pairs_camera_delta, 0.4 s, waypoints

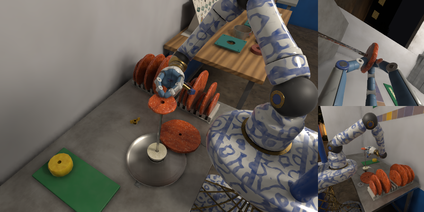R 17 -33 647, -27 61 -74, 8 -76 -65, 5, tips 0 -18 146, 5 4 145, -5 4 145. Base. Camera 767, 7 -70 -71

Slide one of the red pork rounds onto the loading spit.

position x=+0 y=+6 z=+5 rotation rx=+4.8 ry=+1.2 rz=-0.7 grip=+7 thumb thumb_x=+0 thumb_y=+19 thumb_z=-10 index index_x=-22 index_y=-14 index_z=-18 middle middle_x=+22 middle_y=-14 middle_z=-19
